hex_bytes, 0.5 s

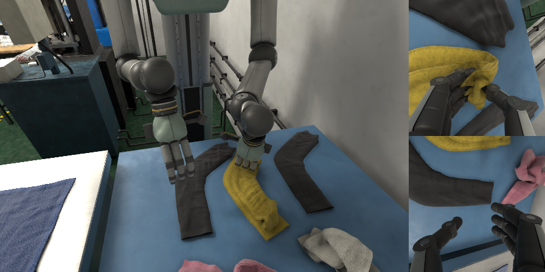R -75 396 366, 14 93 -35, 33 -37 -87, 50, tips 0 -35 145, 23 32 146, 0 33 147, -23 33 146. L 138 498 500, 7 93 37, 42 -37 83, 7, tips 0 14 145, 23 -9 146, 0 -11 147, -23 -9 146. Base. Camera 1378, -1 62 78, 100 2 0

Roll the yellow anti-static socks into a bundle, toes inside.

8008008008008008009A880080080080080080080080080080080080080B70481656E8986DCF9D800800800800800800800800800800800800800800800
